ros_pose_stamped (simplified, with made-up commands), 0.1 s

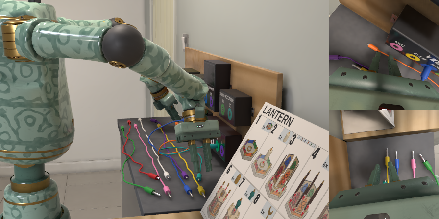R 497 -363 63, 6 -41 -91, -99 -14 0, 23. L 547 260 48, 51 19 -84, 34 -94 -1, 23. Base. Camera 230 -1344 442, 16 96 -21, 99 -17 0
right_pose: {position: {x: 0.4965, y: -0.3634, z: 0.0632}, orientation: {x: 0.738, y: -0.641, z: 0.161, w: 0.140}}
right_gripper: {position: 0.0228}
left_pose: {position: {x: 0.5472, y: 0.2598, z: 0.0477}, orientation: {x: -0.944, y: -0.167, z: -0.280, w: 0.053}}
left_gripper: {position: 0.0228}
base: {forward: 0.0000, left: 0.0000, turn_left: 0.000}

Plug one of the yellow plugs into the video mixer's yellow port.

right_pose: {position: {x: 0.4992, y: -0.3769, z: 0.0526}, orientation: {x: 0.709, y: -0.671, z: 0.156, w: 0.151}}
left_pose: {position: {x: 0.5478, y: 0.2600, z: 0.0481}, orientation: {x: -0.944, y: -0.167, z: -0.280, w: 0.054}}
